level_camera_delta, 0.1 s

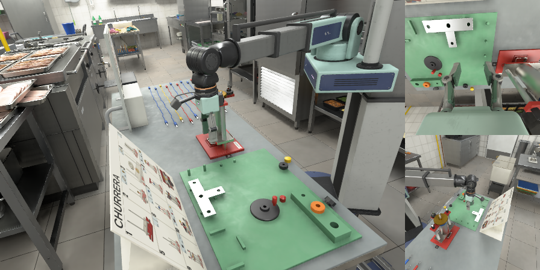R -13 379 681, 0 100 1, -32 -1 95, 50. Base. Camera 568, -5 49 87, 100 9 0

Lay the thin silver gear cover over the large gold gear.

R493545442499499500500
